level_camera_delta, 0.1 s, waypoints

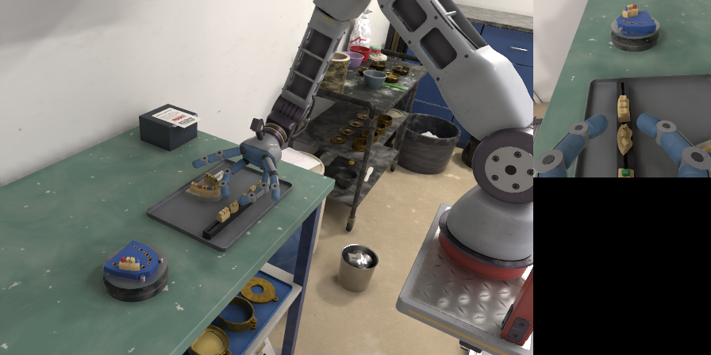R -25 513 780, -47 42 -78, -85 2 52, 126, tips 18 -98 131, 18 103 128, -18 21 147, -18 -21 147. Camera 588, 5 52 85, 100 -9 0

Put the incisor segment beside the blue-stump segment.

R502502503499498502500t500499499i500500499m500500500r500500500
